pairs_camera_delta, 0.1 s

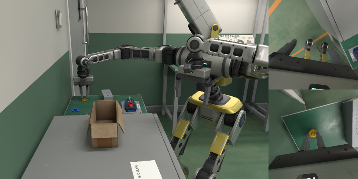R -294 39 1399, -1 95 31, 100 -2 9, 21. L 223 31 919, -1 95 31, -73 -22 65, 110. Base. Camera 503, 1 -95 -31

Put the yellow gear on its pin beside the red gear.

R: position x=-1 y=+8 z=+2 rotation rx=+0.0 ry=-0.1 rz=+0.3 | L: position x=+0 y=+0 z=+0 | base forward=+0 left=+0 turn_left=+0.0
